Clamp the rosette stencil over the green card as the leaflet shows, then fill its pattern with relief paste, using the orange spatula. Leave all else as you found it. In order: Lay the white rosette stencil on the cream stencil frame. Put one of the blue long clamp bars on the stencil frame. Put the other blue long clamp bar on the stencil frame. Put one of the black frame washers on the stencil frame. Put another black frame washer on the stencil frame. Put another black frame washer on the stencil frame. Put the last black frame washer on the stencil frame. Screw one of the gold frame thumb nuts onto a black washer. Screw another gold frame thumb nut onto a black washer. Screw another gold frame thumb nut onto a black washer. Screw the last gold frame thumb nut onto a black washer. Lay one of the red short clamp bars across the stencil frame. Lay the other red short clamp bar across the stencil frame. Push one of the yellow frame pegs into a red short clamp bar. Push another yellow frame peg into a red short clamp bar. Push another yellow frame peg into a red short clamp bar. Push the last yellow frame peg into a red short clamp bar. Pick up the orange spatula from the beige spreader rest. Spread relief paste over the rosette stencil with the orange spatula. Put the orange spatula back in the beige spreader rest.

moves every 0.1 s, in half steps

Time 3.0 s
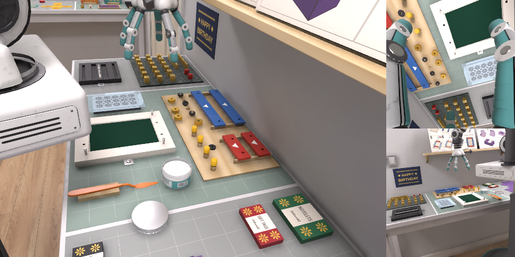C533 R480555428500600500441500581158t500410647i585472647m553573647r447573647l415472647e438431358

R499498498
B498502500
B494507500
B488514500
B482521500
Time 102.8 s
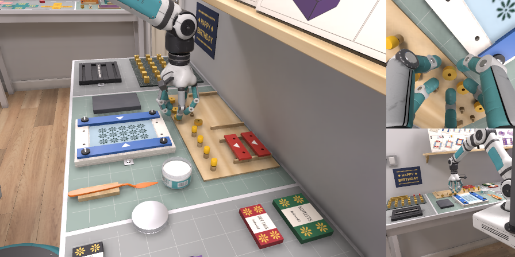C533 R495606438500600500474500597044t500466646i526492647m516523647r484523647l474492647e415503388

R506506506t500511500i497501500l502501500
R503502501t500503499i492502498m496494498r504494498l508502498
R500500500500500500500t500501500i499500500m499499500r501499500l501500500
Rt500502500
Rt500506498i494502497m496494497r504494497l506502497
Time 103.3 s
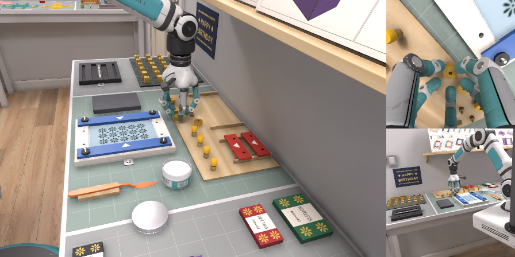C533 R496607439500600500473500596033t500474646i523492647m514519647r486520647l477492646e417504389

Rt500500501i501500500m501501500r499501500l499500500
Rt500500501i500500499m500500499r500499499l500500499
R499498496i504499501m503504501r497503501l496499501
Rr498502501l497499501
Rr499502501
Ri501500501
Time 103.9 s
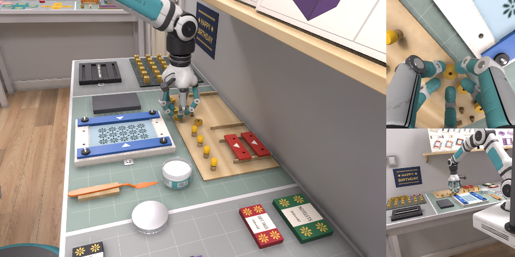C533 R496607439500600500473500596034t500475647i524492647m515520646r486520646l476492646e416504389

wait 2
R499502498
R499506498
R499514498
R499516498
R499512498
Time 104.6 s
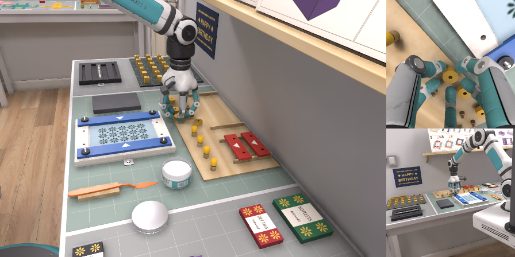C533 R496610439500600500473500596034t500475647i524492647m515521646r486520646l476492646e417505389

R499506498t500502500i498500500m500500501r501499501l501500501
R499502498t500505500i495501500m498497501r503496501l504501501
R499502498t500505500r503496500l505502500
Rt500505500i495502500m497495500r503495500l506502500
Rt500501499i499501499m499498499r502498499l502501499
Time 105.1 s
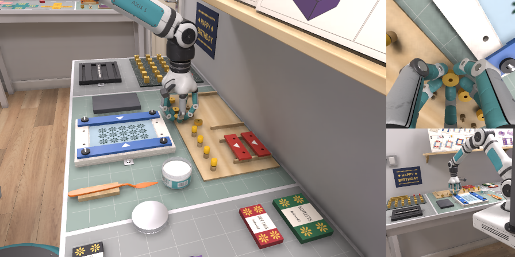C533 R496611439500600500473500596026t500480647i519494647m513518647r488517647l480494647e418505389

Rt500505497i493502496m495494496r505493496l507502496
Rt500509495i488504493m492490493r508488492l512504493
Rt500511494i485505491m491488491r510486490l515505491
R499494498t500510495i486505492m492489493r509487491l513504492
R496488495500496500500l513504493
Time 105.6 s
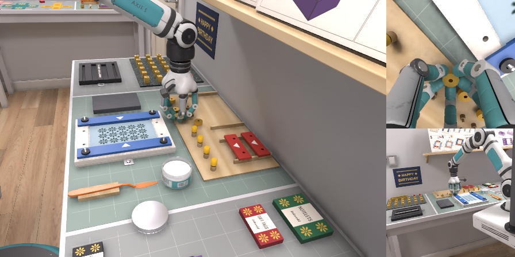C533 R496611439500600500473500596021t500482646i517494645m511515645r489514646l483494645e418505389

R487482485500490500500
R475478474500482500500i486504493r510488492
R460476458500470500500
R445478444500460500500
R435480433500452500500
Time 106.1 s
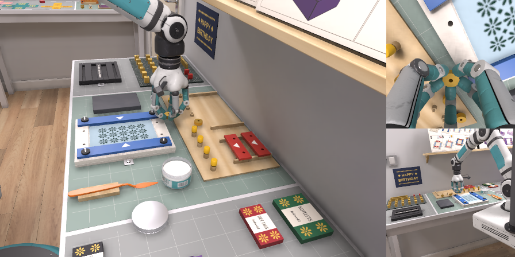C533 R487606430500600500452500588021t500482646i517494646m511515645r489515646l483494645e409498383

R430484430500448500500t500511495i485504492m491489493r510487491l514504493
R427486429500446500500t500512493i483505490m490487491r511485489l516505491
R427488429501446502500t500514493i481506489m489486490r513483488l518506490
R426488427499446503500t500514492i480506488m488485489r513483487l519506488
R428488426498444501500
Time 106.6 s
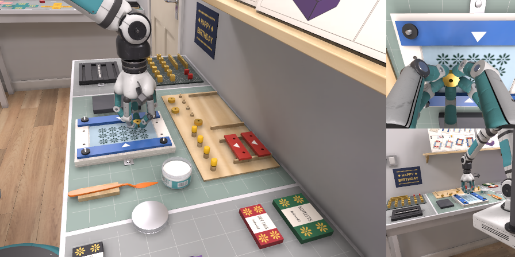C533 R467602411500600501415500553020t500482646i517494646m511515645r489514646l483495646e390488370

R429490428500444500500
R427492429500446500500
R430496430498448501500
R433498433498450501500
R445502446500458500500
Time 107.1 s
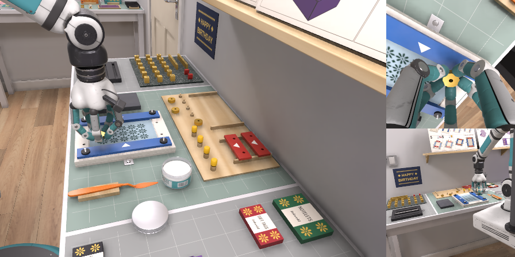C533 R448601392500600500400500505020t500482646i517494646m511515645r489514646l484495645e367485359

R460504460501470502500
R478506476499482503500t500512493i483504490m490488491r512485489l515504491
R489506487498492501500t500509495i486503492m492490493r510488492l512503493
hold
Rt500510495
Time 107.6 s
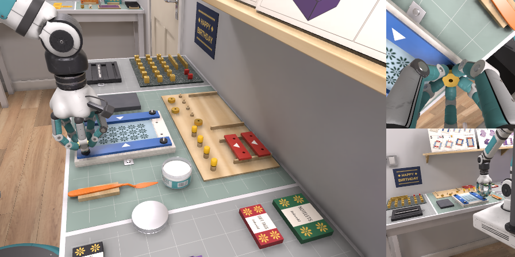C533 R442602386500600500401500489021t500482646i517494646m511514645r489515646l483494646e361486356

R502500499m492491494
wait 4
R500500500
hold
hold
hold
R502500499i486505493m491491494r509487492l513502494
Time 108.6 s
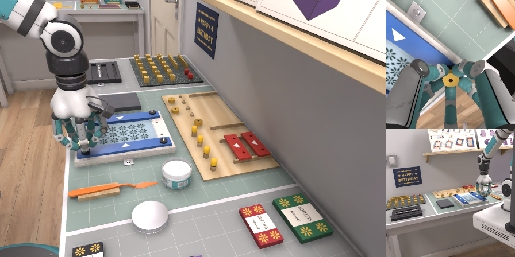C533 R442603386500600500401500489021t500482646i517494646m511515645r489515646l483494646e361486356

R502502499
R502506499
R502506499
R500506500
R499506498i486503492m493490494r511488492l512504493
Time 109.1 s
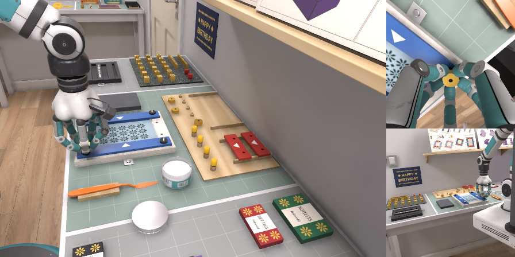C533 R442604386500600500401500489021t500482646i517495646m510515645r488514646l483493646e362486357

hold
Rt500511494i485502491m493488493r513487490l513505492
Rt500512493i483503490m492486491r514486488l515506491
Rt500514492i481503488m490485490r515484487l517506489
R501500497500506500500t500515491i479504487m489484488r516482485l519506488
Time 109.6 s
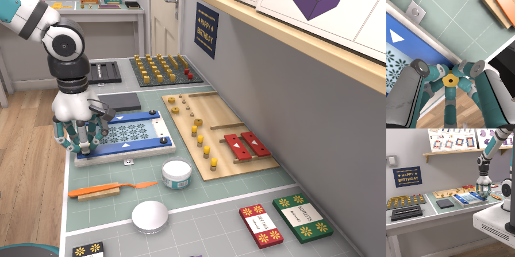C533 R442605386500600500401500489020t500482646i517494646m511515645r489515646l483494646e363486357

R501500497500542500500i479505487m488484488l520506488
R501500497500582500500
R501500497500600500500i480507487r514481485l520504488
R501500497500604500500m486486488r513480485l520502488
R501500497500606500500
